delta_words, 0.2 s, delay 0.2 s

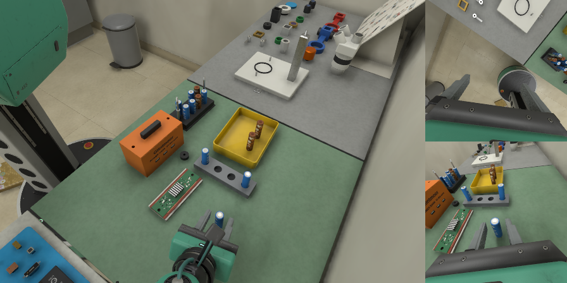R 26 530 214, 31 50 81, 93 1 -36, 40. L -30 277 920, 0 100 0, -19 0 -98, 110. Camera 582, 2 78 63, 100 -3 0

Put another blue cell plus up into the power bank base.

R left 3 up 15 near 6 tipnear 13 ccw 3 tipleft 5 L right 0
